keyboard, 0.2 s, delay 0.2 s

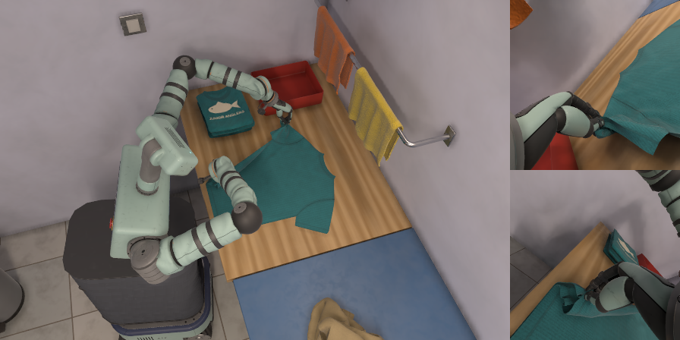R -143 1413 966, 0 100 0, -15 0 99, 0, tips 16 38 102, 19 49 105, 6 44 104. L 113 1393 1219, 2 100 -8, -100 2 -8, 0, tips 18 -44 101, 18 -51 107, 4 -35 99. Base. Camera 2265, 0 82 57, 100 0 0

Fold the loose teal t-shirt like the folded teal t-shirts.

R> a3 r5 w3
